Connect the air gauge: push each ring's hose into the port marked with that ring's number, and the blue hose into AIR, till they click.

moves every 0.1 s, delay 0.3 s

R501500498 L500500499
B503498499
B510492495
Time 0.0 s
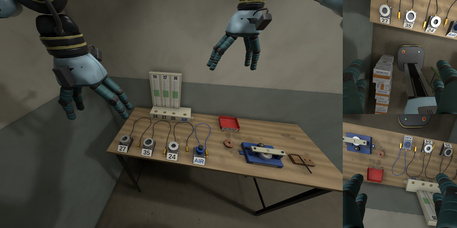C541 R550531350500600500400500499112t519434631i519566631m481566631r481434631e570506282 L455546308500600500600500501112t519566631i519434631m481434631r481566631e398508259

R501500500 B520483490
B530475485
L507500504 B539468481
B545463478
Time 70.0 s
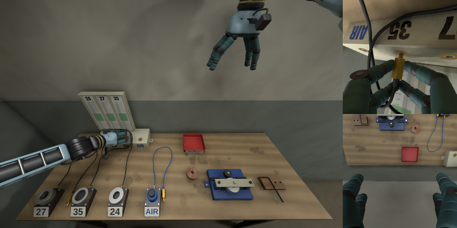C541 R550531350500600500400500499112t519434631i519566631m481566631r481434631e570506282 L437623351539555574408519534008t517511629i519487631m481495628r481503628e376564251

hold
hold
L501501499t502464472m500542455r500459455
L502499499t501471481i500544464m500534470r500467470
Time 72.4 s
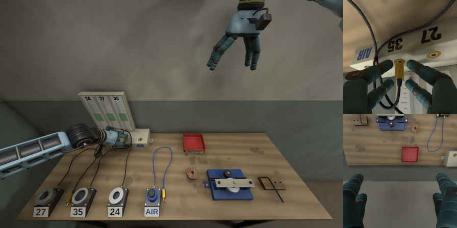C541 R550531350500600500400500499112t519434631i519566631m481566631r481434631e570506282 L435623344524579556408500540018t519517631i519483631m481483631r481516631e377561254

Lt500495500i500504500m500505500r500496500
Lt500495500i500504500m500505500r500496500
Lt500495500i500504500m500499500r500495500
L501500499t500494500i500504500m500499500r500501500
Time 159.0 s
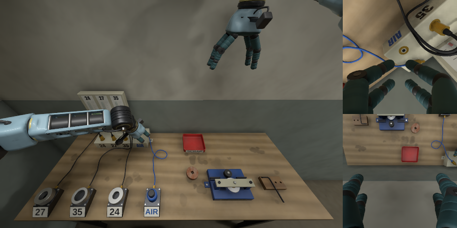C541 R550530350500600500400500499112t519434631i519566631m481566631r481434631e570506282 L462615345504591542427474563016t519516631i519484631m481484631r481517631e394550282

L506495503496516517500e524488515
L505495503496516516500
L505495503495515516500
L505495503495515516500
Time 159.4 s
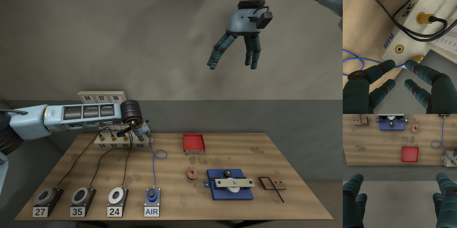C541 R550530350500600500400500499112t519434631i519566631m481566631r481434631e570506282 L464614346492593536449465578015t519516631i519485631m481485631r481516631e403546289

L505496503495515516500
L505496503495515516500
L505496503495515516500
L505496503495516516500
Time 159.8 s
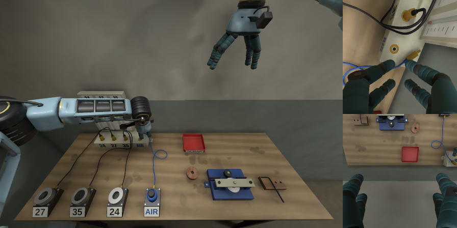C541 R550530350500600500400500499112t519434631i519566631m481566631r481434631e570506282 L465612348481592533471462588015t519516631i519485631m481485631r481516631e411543293

L504497503496516517500
L502499504496516517500
L501501504496515516500
L500502504495515516500
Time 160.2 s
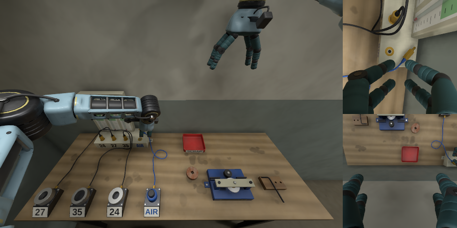C541 R550530350500600500400500499112t519434631i519566631m481566631r481434631e569506282 L466611349471590532493464593015t519516631i519485631m481485631r481516631e417541295

L499502504495515516500
L499503504495516516500
L499503505495516516500
L499503505496516516500
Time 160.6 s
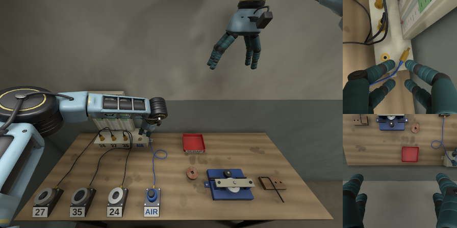C541 R550530350500600500400500499112t519434631i519566631m481566631r481434631e569506282 L466612351459585534516471594015t519516631i519485631m481485631r481516631e424541297

L500503505496515516500
L499504504496515516500
L499505504496515516500
L499506502496514514500
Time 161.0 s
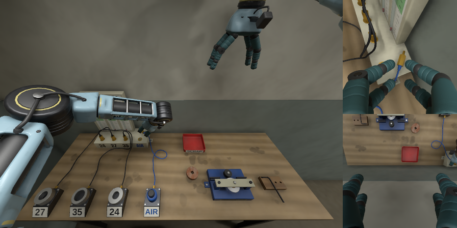C541 R550530350500600500400500499112t519434631i519566631m481566631r481434631e569506282 L466613353449577538541483589015t519516631i519485631m481485631r481516631e431541299

L499507501496511512500
L499506500497508508500
L500505500499505505500
hold
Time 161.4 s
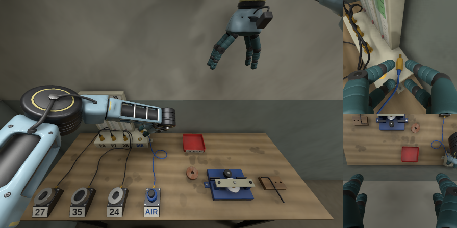C541 R550530350500600500400500499112t519434631i519566631m481566631r481434631e569506282 L466615354444571543556495583015t519516631i519485631m481485631r481516631e435541300

hold
L499500499500500500500
hold
hold
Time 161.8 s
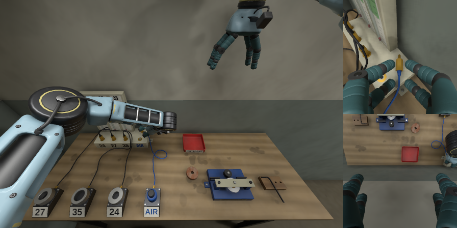C541 R550530350500600500400500499112t519434631i519566631m481566631r481434631e569506282 L466616355442568545561500579015t519516631i519485631m481485631r481516631e437542300

L498501499501500501500
L497504501501500502500
L494509503503500504500
L491513505504500505500
L490516505505500506500
L490516505505500506500
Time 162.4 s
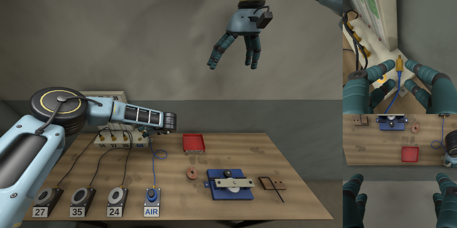C541 R550530350500600500400500499112t519434631i519566631m481566631r481434631e569506282 L465617355441567545561500579015t519516631i519485631m481485631r481516631e438543300

L492514504504500505500
L494511503503501504500
L496507501e500510501
L498504499e497511501
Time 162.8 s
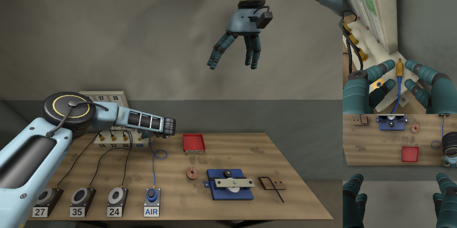C541 R550530350500600500400500499112t519434631i519566631m481566631r481434631e569506282 L462623357436560548561500579015t519516631i519485631m481485631r481516631e440547301

hold
L499502499
Lm500499500
hold
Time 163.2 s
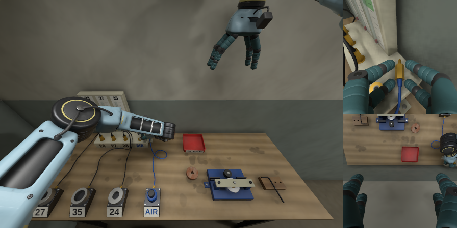C541 R550530350500600500400500499112t519434631i519566631m481566631r481434631e569506282 L460625358435557550561500579015t519516631i519485631m481485631r481516631e440551301

hold
Lt500496500i500505500m500504500r500496500
hold
Lt500496500i500505500r500496500
Lt500496500i500505500m500505500r500495500
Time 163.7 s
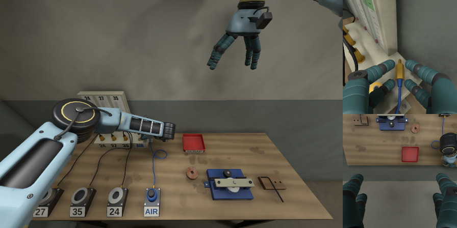C541 R550530350500600500400500499112t519434631i519566631m481566631r481434631e569506282 L460625359435557550561500579013t519515631i519486631m481485631r481516631e440551302

Lt500496500i500505500m500505500r500495500
Lt500496500i500505500m500505500r500494500
Lt500496500i500504500m500505500r500494499
Lt500496500m500503500r500496499
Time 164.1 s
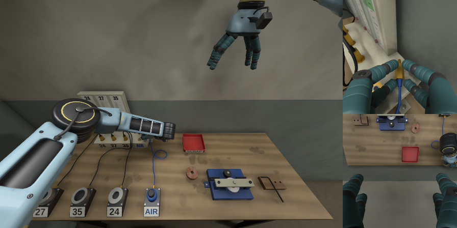C541 R550530350500600500400500499112t519434631i519566631m481566631r481434631e569506282 L461625359435557551561500579001t519509631i519492631m481490631r481514632e440551301

Lt500497498i500506497m500507497r500491496
Lt500498498i500505497m500505497r500493497
hold
hold
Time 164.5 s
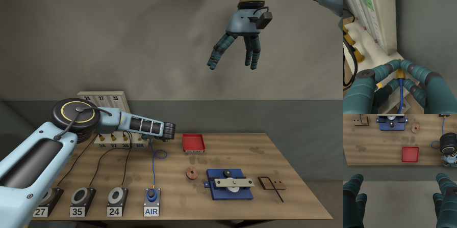C541 R550530350500600500400500499112t519434631i519566631m481566631r481434631e569506282 L461625359435557551561500579000t519507631i519493632m481492632r481513632e439551302

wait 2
Lt500499500i500502499m500503499r500495499
L498501498t500502500i500498500m500499500r500497499
Lt500504501i500495501m500497501r500498500
Lm500497500
L499501499
Lt500495500i500505500m500501500r500499500
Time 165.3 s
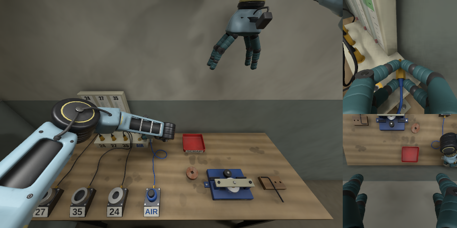C541 R550530350500600500400500499112t519434631i519566631m481566631r481434631e569506282 L460625358435557551561500579001t519509631i519492631m481491631r481513631e439551301

Lm500501500
Lt500494500m500501500
Lt500498499i500504498m500505498r500494498
Lt500498498i500505497r500493498
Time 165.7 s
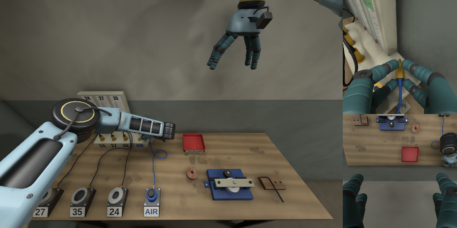C541 R550530350500600500400500499112t519434631i519566631m481566631r481434631e569506282 L461625358435557550561500579000t519508631i519492631m481489631r481513631e440551301

Li500504497
Lt500496499i500506498m500506499r500492498
Lt500496499m500506498
hold
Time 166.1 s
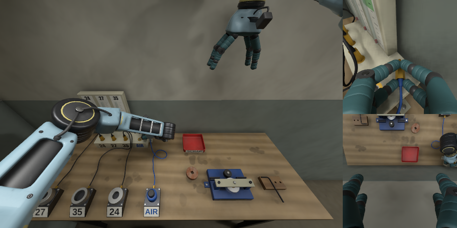C541 R550530350500600500400500499112t519434631i519566631m481566631r481434631e569506282 L461625359435557550561500579000t519507631i519494631m481491631r481512631e440551301

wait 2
Lt500498499i500503498m500504499r500494498
Lt500502500i500498499m500501500r500496499
Lt500504500i500496500m500499500r500498500
Li500496500
Lt500502500i500498500r500498499
hold
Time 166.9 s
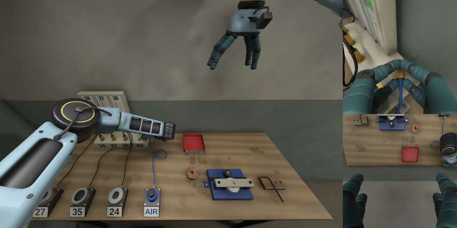C541 R550530350500600500400500499112t519434631i519566631m481566631r481434631e569506282 L461625359435557550561500579000t519508631i519493631m481491631r481512632e440551301

L498500498r500497499
hold
L499499499r500496499
L499499499
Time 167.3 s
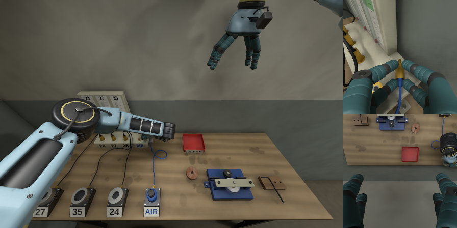C541 R550530350500600500400500499112t519434631i519566631m481566631r481434631e569506282 L461625358435557550561500579004t519510631i519490631m481490631r481512631e440551301

Lt500495500i500505500r500498499
Lr500499500
Lt500495500i500505500
Lt500497498i500505497m500508497r500492497
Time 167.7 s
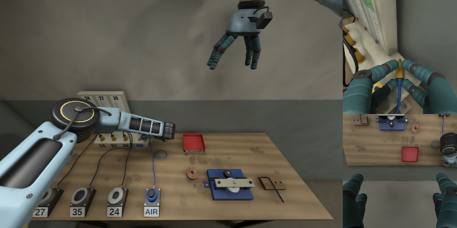C541 R550530350500600500400500499112t519434631i519566631m481566631r481434631e569506282 L460625358435557550561500579002t519509631i519491631m481489631r481511631e440550301

Lt500496497i500507496m500510496r500490496
Lt500499499i500503498m500506498r500494498
Lt500499499i500503498r500495498
hold
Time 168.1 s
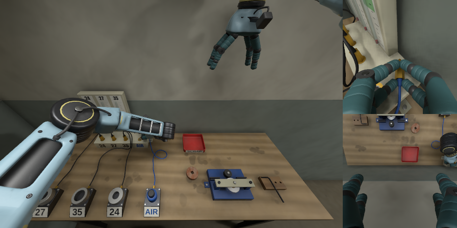C541 R550530350500600500400500499112t519434631i519566631m481566631r481434631e570506282 L460625358435557550561500579000t519506631i519494631m481490631r481510631e439550301

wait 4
L499500499
hold
hold
Li500502499m500505498r500495498
Lt500502500i500498500m500502499r500498499
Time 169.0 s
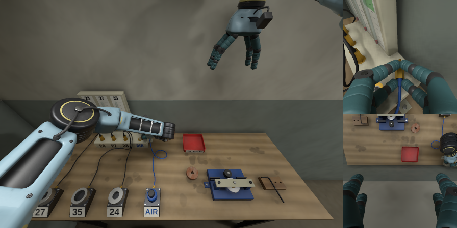C541 R550530350500600500400500499112t519434631i519566631m481566631r481434631e570506282 L460625358435557550561500579000t519507630i519494630m481490631r481510631e440550301

Lt500505501i500495501m500498500r500502500
Lt500506501i500494501m500497500r500503500
hold
Lt500502500
Lr500502500
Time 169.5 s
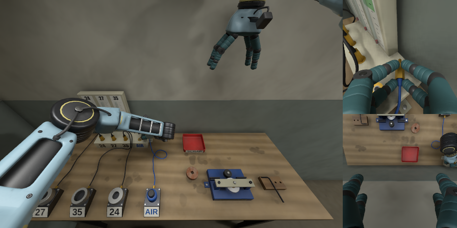C541 R550530350500600500400500499112t519434631i519566631m481566631r481434631e569506282 L460625358435557550561500579005t519511631i519490631m481488631r481512631e439550301

hold
L500499498
L501499498
L501500498
Lr500499500
L500501498
Lt500495500i500506500m500505500r500495500
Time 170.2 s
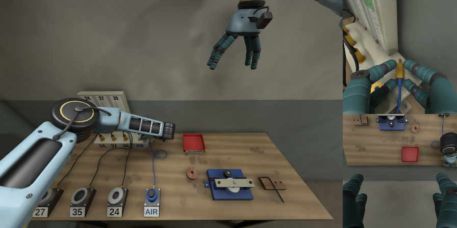C541 R550530350500600500400500499112t519434631i519566631m481566631r481434631e570506282 L461625358435557550561500579010t519513631i519487631m481487631r481514631e440550301

Lr500495500
Lt500495500m500506500r500494500
Lt500495500i500505500m500506500r500494500
Lt500498499i500504498m500505498r500494498
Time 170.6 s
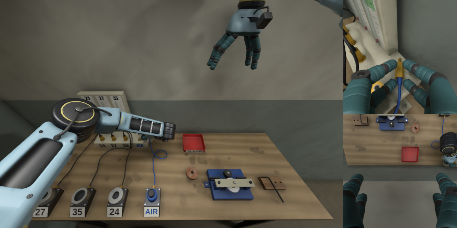C541 R550530350500600500400500499112t519434631i519566631m481566631r481434631e569506282 L461625358435557550561500579005t519511631i519490631m481489631r481513631e440551301

Lt500494496i500511494m500513493r500487493
Lt500493496i500512493m500514492r500485492
Lt500486494i500520489m500522488r500476488
Lt500483492i500524486m500526485r500472485
Lt500484492m500526485
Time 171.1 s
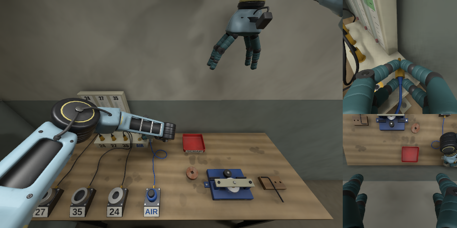C541 R550530350500600500400500499112t519434631i519566631m481566631r481434631e569506282 L461625358435557550561500579000t519507631i519494631m481492632r481511632e440551301

hold
hold
L499498498500499499500t500482490i500528482m500530481r500469481
L500495498500498498500t500481489i500529481m500531480r500468480
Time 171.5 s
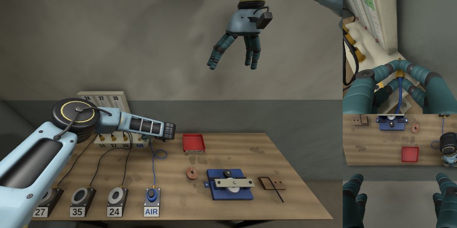C541 R550530350500600500400500499112t519434631i519566631m481566631r481434631e569506282 L461625358435557550561500579000t519505630i519495630m481492631r481510631e440551301

L501490497501497496500i500529480
L503486496502495495500
L504483495503493492500
L504483495503491490500
L503486496504490487500
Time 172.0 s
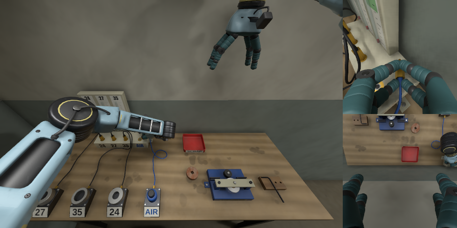C541 R550530350500600500400500499112t519434631i519566631m481566631r481434631e570506282 L461623357436559549559498580000t519505630i519495630m481492631r481509631e439550301

L502489496504489486500
L501492496504488486500
L502492496505487486500
L502493495505487485500
